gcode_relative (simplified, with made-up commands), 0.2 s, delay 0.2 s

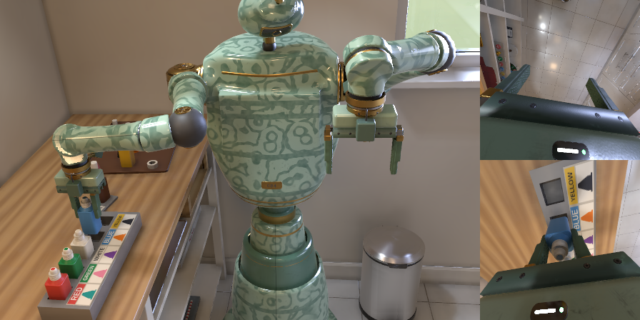R 376 -460 1004, 1 0 -100, 1 100 0, 41. L 534 207 1240, 0 0 -100, 0 100 0, 110. Base. Camera 1401 111 1746, -86 -14 -49, -12 99 -6

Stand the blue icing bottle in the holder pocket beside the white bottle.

T1 G91 G1 X0.6 Y0.0 Z-4.1 A0.0 B0.0 C0.0 S38.3
